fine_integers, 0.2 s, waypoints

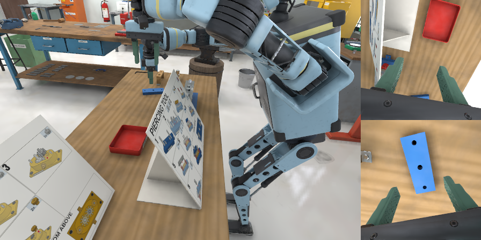R 653 -166 929, 0 0 -100, -35 94 0, 74. L 560 220 1161, -1 0 -100, 100 1 -1, 57. Base. Camera 372 885 1380, 7 -83 -56, -99 -12 5
65265,-16606,92855,-5595,30903,42,7385,55981,22005,116110,-22132,-22247,120,5680,0,0,0

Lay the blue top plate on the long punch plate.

64400,-16803,89752,-5524,30885,16,7385,55981,21982,116102,-22130,-22246,118,5680,4,-5,-1
